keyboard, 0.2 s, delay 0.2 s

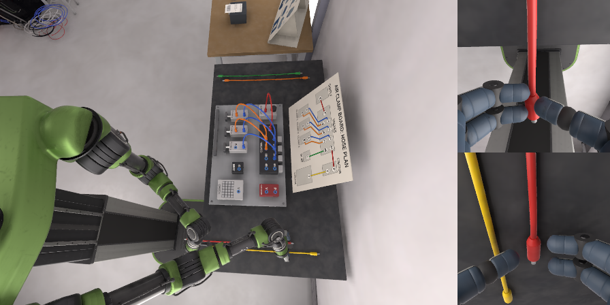R 141 1179 -41, 33 94 7, -7 -5 100, 25, tips 0 -21 130, 12 20 131, -12 20 130. L -317 1170 -25, -33 94 11, -19 5 -98, 4, tips 0 9 128, 12 -12 130, -12 -12 132. Base. Camera 2014, -11 94 33, 99 11 0

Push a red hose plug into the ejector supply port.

R> f2 L> x4
